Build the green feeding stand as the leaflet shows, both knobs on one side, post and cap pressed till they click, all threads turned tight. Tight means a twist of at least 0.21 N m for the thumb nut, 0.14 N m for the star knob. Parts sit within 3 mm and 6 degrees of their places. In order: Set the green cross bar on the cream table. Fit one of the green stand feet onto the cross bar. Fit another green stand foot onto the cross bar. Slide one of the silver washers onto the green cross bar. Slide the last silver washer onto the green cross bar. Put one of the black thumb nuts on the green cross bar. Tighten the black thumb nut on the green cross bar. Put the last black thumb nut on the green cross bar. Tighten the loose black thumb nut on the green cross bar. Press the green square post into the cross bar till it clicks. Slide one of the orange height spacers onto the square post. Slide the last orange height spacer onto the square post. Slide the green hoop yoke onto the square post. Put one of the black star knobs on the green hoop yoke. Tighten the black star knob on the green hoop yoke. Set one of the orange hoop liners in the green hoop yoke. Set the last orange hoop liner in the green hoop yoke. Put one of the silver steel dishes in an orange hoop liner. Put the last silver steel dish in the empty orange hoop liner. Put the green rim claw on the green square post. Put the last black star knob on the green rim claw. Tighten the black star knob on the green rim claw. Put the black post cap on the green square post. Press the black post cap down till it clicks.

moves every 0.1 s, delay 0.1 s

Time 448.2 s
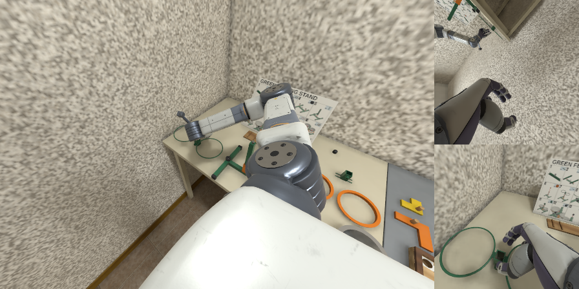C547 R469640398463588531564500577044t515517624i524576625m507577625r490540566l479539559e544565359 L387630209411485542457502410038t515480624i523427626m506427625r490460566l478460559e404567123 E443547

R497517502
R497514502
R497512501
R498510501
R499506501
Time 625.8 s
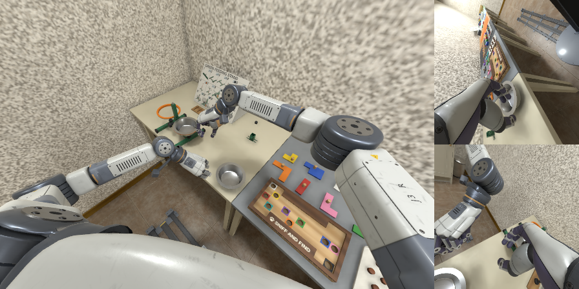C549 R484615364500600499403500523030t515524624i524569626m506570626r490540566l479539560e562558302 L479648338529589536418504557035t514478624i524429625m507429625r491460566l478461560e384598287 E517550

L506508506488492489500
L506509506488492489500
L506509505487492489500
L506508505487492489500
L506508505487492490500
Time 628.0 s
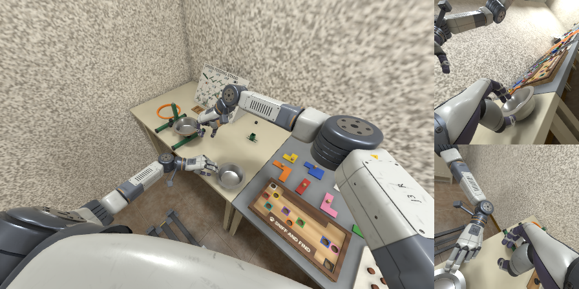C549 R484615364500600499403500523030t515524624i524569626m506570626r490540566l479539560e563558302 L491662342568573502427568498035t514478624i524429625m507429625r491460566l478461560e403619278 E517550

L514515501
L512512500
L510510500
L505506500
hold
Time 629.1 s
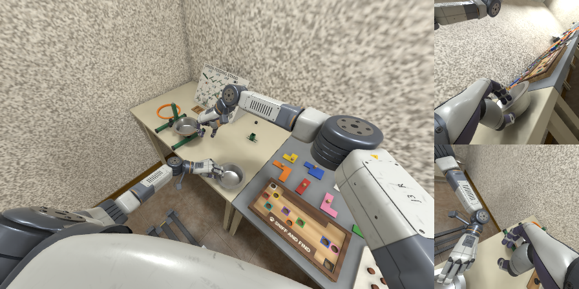C549 R484616364500600499403500523030t515524624i524569626m506570626r490540566l479539560e562558302 L497668342568573502427568499023t515472624i524434625m507435625r491460566l478461560e409622279 E517550

Lt500496500i500504500m500505500
Lt500496500i500504500m500505500
Lt500496500i500504500m500505500
Lt500496500i500504500m500505500
Lt500496500i500504500m500505500
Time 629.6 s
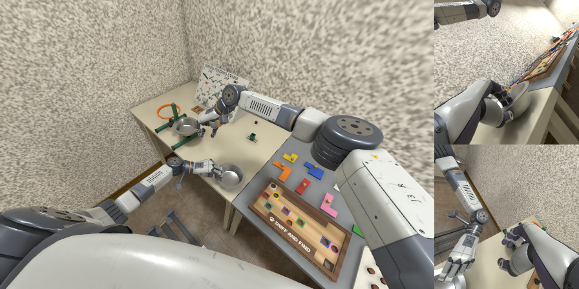C549 R484616364500600499403500523030t515524624i524569626m506570626r490540566l479539560e562558302 L497668342568573502427568499010t515466624i524440625m507443625r491460566l478461560e409622279 E517550

Lt500495500i500504500m500505500
Lt500495500i500505500m500505500
Lt499500500i500505500m500501499
Li500505500
Lt500492498i499502499m499505498
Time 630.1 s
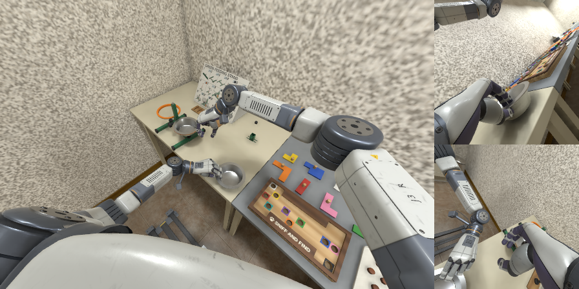C549 R484616364500600499403500523030t515524624i524569626m506570626r490540566l479539560e562558302 L497668342568573502427568499004t515464625i525446626m507446626r491460566l478461560e409622279 E517550

Lt501484495i498504498m499508497r500500497l501500498
Lt502480493i498506497m499510496
Li498508497r500500497l501499497
L500499500m499511495r500500497
Ll500500498
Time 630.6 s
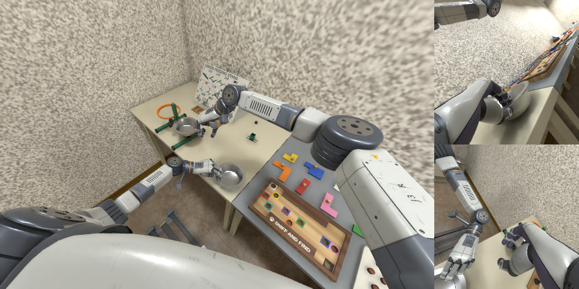C549 R484616364500600499403500523030t515524624i524569626m506570626r490540566l479539560e562558302 L497668342568573502427568499000t515461624i524445625m507447626r491460562l479460556e409622279 E517550

L500494500r499500497l500500498
L500485500
L499479500r500499497l500499498e487493502
L500477500
L500477500r500499498l500499498
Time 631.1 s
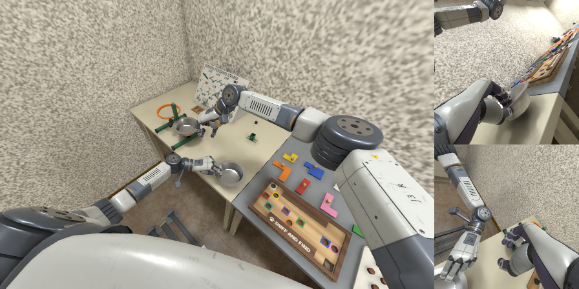C549 R484615364500600499403500523030t515524624i524569626m506570626r490540566l479539560e562558302 L497660342568573502427568499000t515461624i523445625m507447626r490459558l479460553e405619279 E517550

L500477500
L500483500
L500492500r500499499l500499499
L500498500
hold
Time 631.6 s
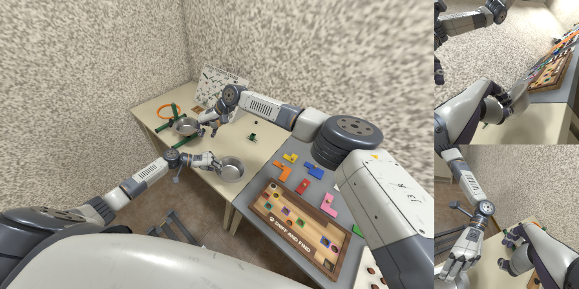C549 R484615364500600499403500523030t515524624i524569626m506570626r490540566l479539560e562558302 L497653342568573502427568499000t515461624i523445625m507447626r490458556l478458551e402618279 E517550

Lr499499499l500500499
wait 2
R500489500 L493490488
R500476500 L485481475
R500461499 L480481468e468485478
R499452498 L480485465e469484476
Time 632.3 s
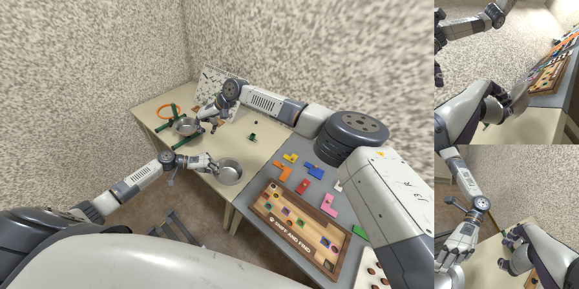C549 R484606364500600499403500523030t515524624i524569626m506570626r490540566l479539560e563553302 L492647334568573502427568499000t515461624i523445626m507447626r490458556l478458551e392614273 E517550

R500448499 L480488465e472484474
R500448500 L481490468
R500448501e495470499 L489494481
R500448501 L496498493
R500448501
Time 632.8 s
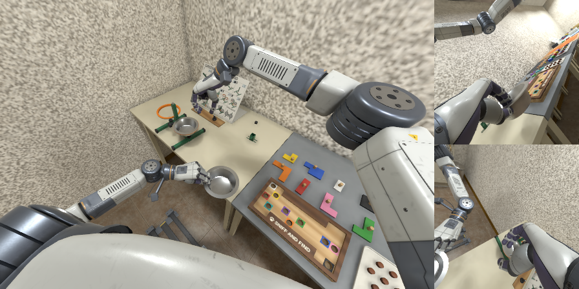C549 R484577364500600500403500523030t515524624i524569626m506570626r490540566l479539560e562538302 L484643321568573502427568499000t515461624i523445625m507447626r490458556l478458551e382607263 E517550

R500450500
R500459499
R500470500
R500485500e495490498
R500496500e498494499
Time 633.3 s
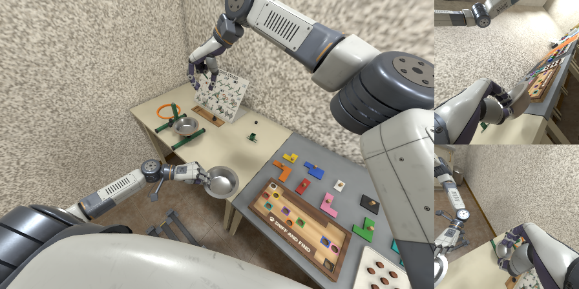C549 R484558364500600499403500523030t515524624i524569626m506570626r490540566l479539560e558528300 L484643321568573502427568499000t515461624i523445625m507447626r490458556l478458551e382608263 E517550

hold
hold
hold
L500500500
B501502501
B504507503
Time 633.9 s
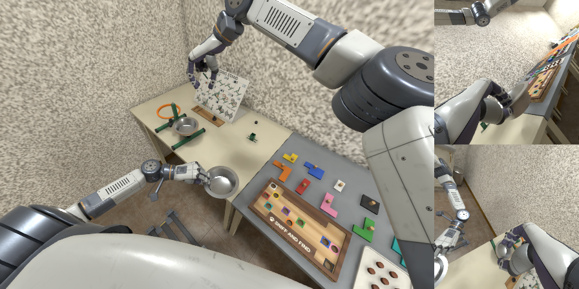C549 R484558364500600499403500523030t515524624i524569626m506570626r490540566l479539560e557528300 L484643321568573502427568499000t515461624i523445625m507447626r490458556l478458551e382608263 E517550

B507514507
B511521511
B515528515
B518535518
B522541521
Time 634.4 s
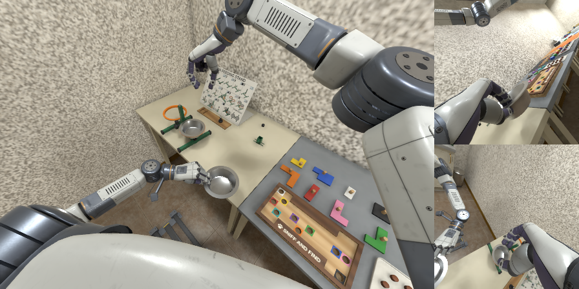C549 R484558364499600499403500523030t515524624i524569626m506570626r490540566l479539560e555528303 L484643321568573502427568499000t515461624i523445625m507447626r490458556l478458551e379608264 E517550

B526545524
B530550527
B533553529
B535554529
B537556530
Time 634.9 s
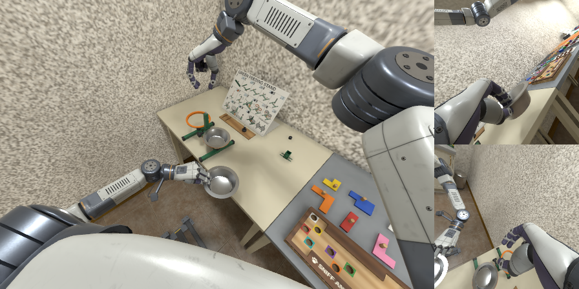C549 R484558364500600499403500523030t515524624i524569626m506570626r490540566l479539560e554528303 L484643321568573502427568499000t515461624i523445625m507447626r490458556l478458551e379607264 E517550

B540557532
B542555532
B543554532
B543552531
B543549530
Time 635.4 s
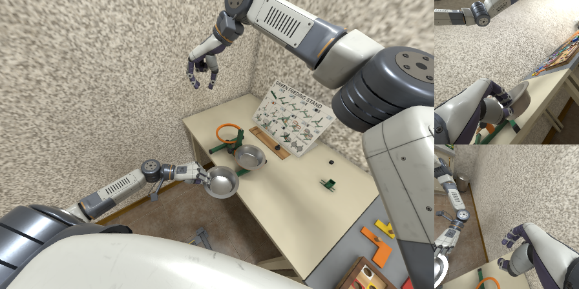C549 R484558364500600499403500523030t515524624i524569626m506570626r490540566l479539560e555528304 L484643321568573502427568499000t515461624i523445625m507447626r490458556l478458551e380607265 E517550

B541545528
B539541526
B537536524
B532531521
B528527518
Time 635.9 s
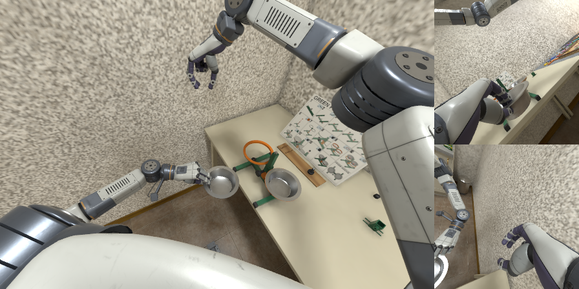C549 R484558364500600499403500523030t515524624i524569626m506570626r490540566l479539560e556528302 L484643321568573502427568499000t515461624i523445625m507447626r490458556l478458551e381607264 E517550

B524521514
B518515511
Lt502484494m498511494r500499500 B511510508
B505505504
hold
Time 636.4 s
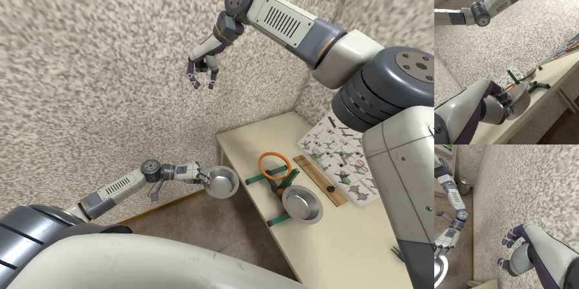C549 R484558364500600499403500523030t515524624i524569626m506570626r490540566l479539560e558528299 L484643321568573502427568499000t515461624i523445626m506447626r490457556l478458551e383607262 E517550

hold
Lt502483494i499508496m501510495
hold
hold
hold
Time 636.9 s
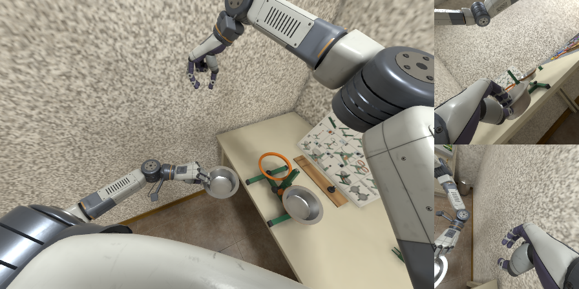C549 R484558364500600499403500523030t515524624i524569626m506570626r490540566l479539560e558528300 L484643321568573502427568499000t516461624i524446625m508447626r490457556l478458551e382608263 E517550

Lm497511494
hold
hold
hold
E488501
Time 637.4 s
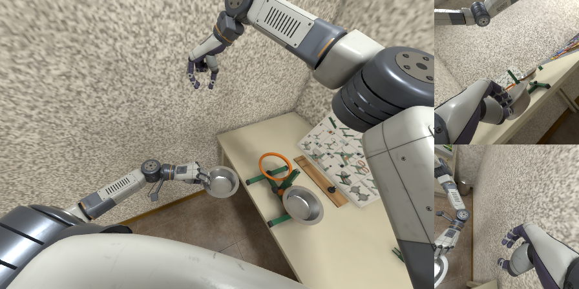C549 R484558364500600499403500523030t515524624i524569626m506570626r490540566l479539560e558528300 L484643321568573502427568499000t515462624i524446625m505447626r490457556l478458551e382608263 E517550

E461503
E428506
E403508
E395509
E409508
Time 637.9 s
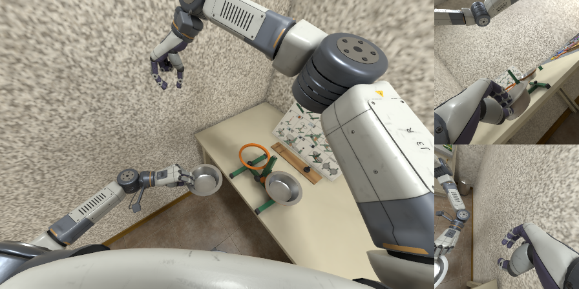C551 R444557355500600499400500493030t515524624i524569626m506570626r490540566l479539560e533527316 L457642314564573522430568477000t515462624i524446625m505447626r490457556l478458551e377607228 E499551

E440505
hold
hold
hold
hold
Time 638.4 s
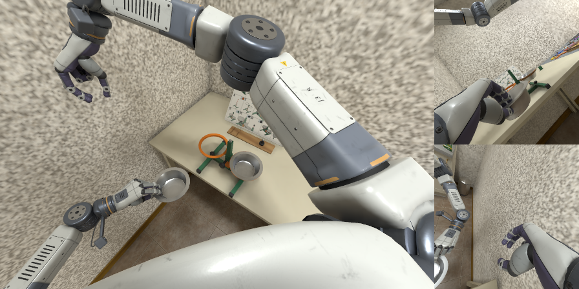C552 R413557337500600499406500466030t515524624i524569626m506570626r490540566l479539560e509527323 L436642301556573538439568459000t515462624i524446625m505447626r490457556l478458551e382607197 E484552

hold
hold
R502489498 L494492495
R505476496 L487485488
R511461493e508475495 L475483478
R516452489e512467493 L466485470
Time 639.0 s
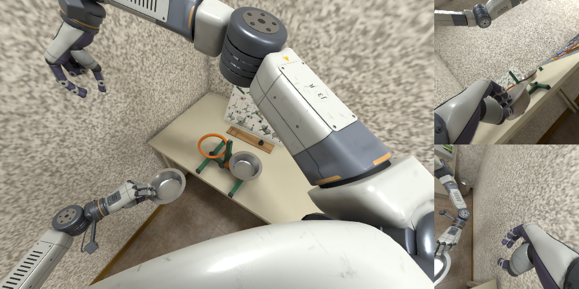C552 R415547336500600499406500466030t515524624i524569626m506570626r490540566l479539560e511521322 L430637296556573539439568459000t515462624i524446625m505447626r490457556l478458551e379601191 E484552

R519449487e513469493 L462488466t501484494
R520450487e512473493 L461491465
R520451487e511475492 L460494466
R520452487e511472488 L461496468
R521451487e510469485 L467497473
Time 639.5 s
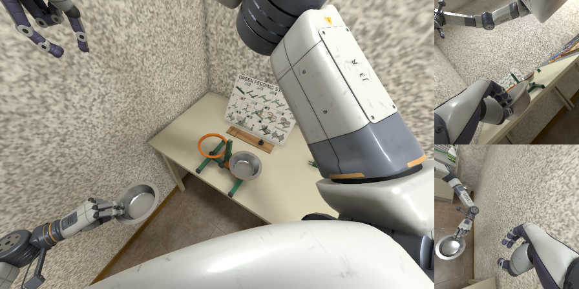C552 R426520329500600499406500466030t515524624i524569626m506570626r490540566l479539560e518505318 L409632277556573539439568459000t515462624i524446625m505447626r490457556l478458551e377588176 E484552

R521453486e508473485 L476498480e506497489
R517461489e504481487 L488500489e506503494
R512473493e501488491 L497501496
R506486497
hold
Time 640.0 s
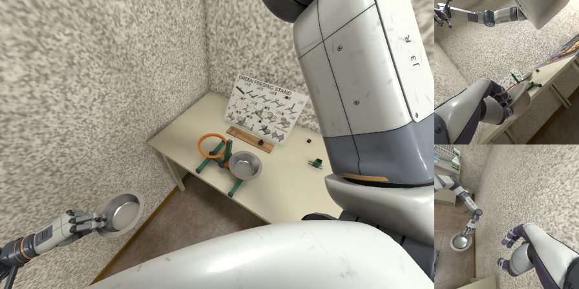C552 R434502324500600499406500466030t515524624i524569626m506570626r490540566l479539560e520496312 L402632272556573539439568459000t515462624i524446625m505447626r490457556l478458551e379587174 E484552

hold
hold
hold
hold
B500500495
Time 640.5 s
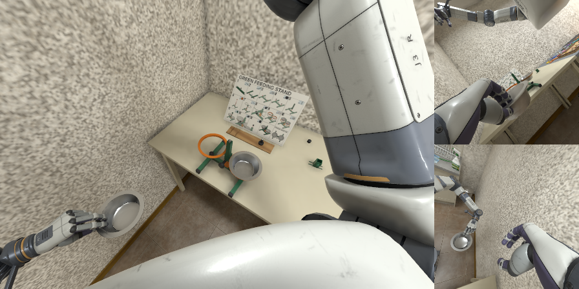C552 R434502324500600499406500466030t515524624i524569626m506570626r490540566l479539560e520496312 L402632272556573539439568459000t515462624i524446625m505447626r490457556l478458551e379587174 E484552

B500500481
Lt500483494i497509497m501511494 B500500463
B500500450
B500499446
Lm498510495 B500499451
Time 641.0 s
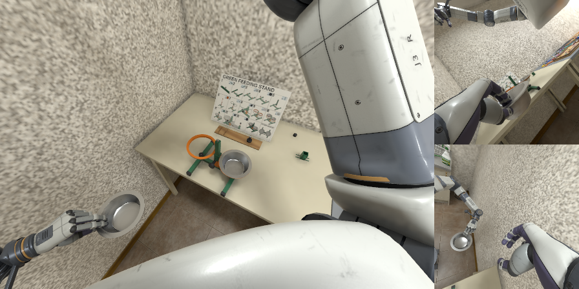C552 R434502324500600499406500466030t515524624i524569626m506570626r490540566l479539560e521496312 L402632272556573538439568459000t514462624i523446625m508448626r490457556l478458551e379587173 E484552

B499500464
B500500484
hold
hold
hold
